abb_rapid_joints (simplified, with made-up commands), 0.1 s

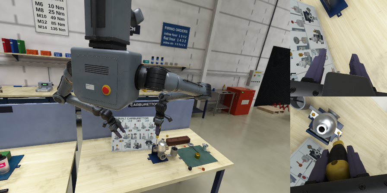R joints 76 47 -107 116 -69 -20 68, 355 -217 292, 0 0 -100, -100 2 0, 34. L joints 12 50 -73 123 -13 -41 5, 262 56 235, 30 -50 -81, -95 -6 -31, 50. Torso joints 760. Base. Camera -579 -428 841, 90 33 -27, 37 -93 9
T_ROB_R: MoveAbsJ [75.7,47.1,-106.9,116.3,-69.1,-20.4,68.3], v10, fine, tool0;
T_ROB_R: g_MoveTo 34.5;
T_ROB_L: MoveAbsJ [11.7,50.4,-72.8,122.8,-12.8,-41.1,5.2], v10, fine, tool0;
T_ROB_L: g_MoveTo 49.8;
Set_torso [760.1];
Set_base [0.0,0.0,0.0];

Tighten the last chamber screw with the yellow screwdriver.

T_ROB_R: MoveAbsJ [72.8,47.7,-103.4,116.0,-70.8,-21.6,95.9], v150, fine, tool0;
T_ROB_R: g_MoveTo 0.0;
T_ROB_L: MoveAbsJ [11.7,50.4,-72.8,122.8,-12.9,-41.2,5.3], v10, fine, tool0;
